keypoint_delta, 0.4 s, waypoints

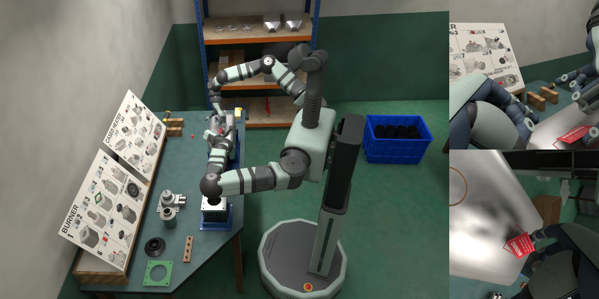R -127 1050 1312, -53 78 -34, 77 28 -57, 69, tips 12 -17 101, 16 93 101, 5 36 62, -8 34 55. L -128 1032 1228, 13 59 79, 92 23 -32, 0, tips 18 -37 68, 14 -41 105, 5 -37 62, -8 -34 55. Base. Camera 2060, -5 68 73, 100 7 0

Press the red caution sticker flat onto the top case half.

R493499500501497479520501493t500500500i500501500m500500500r500500500 L500500500t500500500i500500500m500500500r500500500 B500500500
